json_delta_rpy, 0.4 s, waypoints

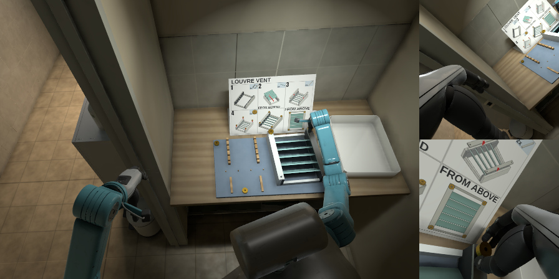R 510 -631 96, 0 0 -100, 53 -85 0, 25, tips 14 26 124, 21 67 125, 4 66 125. L 434 217 509, 0 0 -100, -82 57 0, 96, tips 15 12 123, 21 -106 124, 4 -106 125. Base. Camera 54 206 1216, 50 -29 -82, -55 -84 -4

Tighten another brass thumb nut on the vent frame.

{"right": {"position": {"x": 0.0, "y": -1.2, "z": 0.8}, "rotation": {"roll": 0.3, "pitch": -0.3, "yaw": 51.6}, "grip": 0.30, "thumb": {"thumb_x": 0.0, "thumb_y": -0.5, "thumb_z": -0.8}, "index": {"index_x": 0.0, "index_y": 2.2, "index_z": 0.0}, "middle": {"middle_x": 0.0, "middle_y": 1.6, "middle_z": 0.0}}, "left": {"position": {"x": 0.4, "y": -0.5, "z": 0.0}, "rotation": {"roll": 0.3, "pitch": -0.3, "yaw": 0.2}}, "base": {"forward": 0.3, "left": 0.4, "turn_left": 0.0}}
